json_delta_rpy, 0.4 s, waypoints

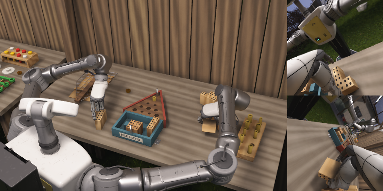R 718 -267 80, 34 17 -92, -44 90 0, 36, tips 13 14 134, 14 85 135, 7 47 70, -11 45 62. L 484 216 90, 0 1 -100, 88 47 0, 70, tips 9 8 134, 16 -110 135, 7 -47 80, -11 -43 71. Base. Camera -431 -839 1188, 62 51 -60, 61 -79 -4

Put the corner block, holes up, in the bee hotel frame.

{"right": {"position": {"x": -4.6, "y": 2.2, "z": 36.8}, "rotation": {"roll": -3.2, "pitch": 6.5, "yaw": -6.3}, "grip": 0.21, "thumb": {"thumb_x": 2.0, "thumb_y": 40.1, "thumb_z": -11.0}, "index": {"index_x": 6.3, "index_y": -38.9, "index_z": -11.9}, "middle": {"middle_x": 0.0, "middle_y": 2.3, "middle_z": -1.8}, "ring": {"ring_x": 0.0, "ring_y": 0.9, "ring_z": -1.3}}, "left": {"position": {"x": 0.1, "y": 0.0, "z": -0.1}, "thumb": {"thumb_x": -0.3, "thumb_y": 0.1, "thumb_z": 0.4}, "index": {"index_x": -0.7, "index_y": -0.2, "index_z": 0.1}, "middle": {"middle_x": 0.0, "middle_y": 0.0, "middle_z": -0.1}, "ring": {"ring_x": -0.5, "ring_y": -0.1, "ring_z": -0.2}}, "base": {"forward": 0.1, "left": -0.1, "turn_left": 0.0}}
